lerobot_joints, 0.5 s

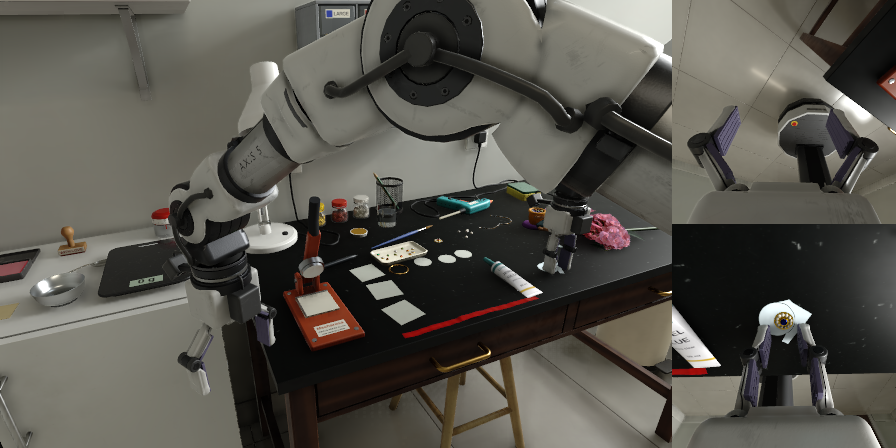R joints 144 48 123 -77 -38 72, 418 -422 16, 0 1 -100, -52 -85 -1, 31. L joints 123 0 68 0 -55 0, 680 248 94, 0 0 -100, 0 -100 0, 96. Torso joints 530. Camera 310 498 467, 57 -73 -39, -80 -60 -4
{"right_j1.pos": 144.3, "right_j2.pos": 48.1, "right_j3.pos": 122.6, "right_j4.pos": -76.9, "right_j5.pos": -37.9, "right_j6.pos": 71.8, "right_grip.pos": 33, "left_j1.pos": 122.7, "left_j2.pos": 0.0, "left_j3.pos": 67.6, "left_j4.pos": -0.1, "left_j5.pos": -55.0, "left_j6.pos": 0.0, "left_grip.pos": 100, "t1.pos": 529.7}

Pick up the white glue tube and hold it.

{"right_j1.pos": 144.5, "right_j2.pos": 37.5, "right_j3.pos": 120.7, "right_j4.pos": -62.5, "right_j5.pos": -34.0, "right_j6.pos": 64.3, "right_grip.pos": 55, "left_j1.pos": 122.5, "left_j2.pos": 0.1, "left_j3.pos": 67.3, "left_j4.pos": -0.1, "left_j5.pos": -55.1, "left_j6.pos": -0.1, "left_grip.pos": 100, "t1.pos": 529.7}
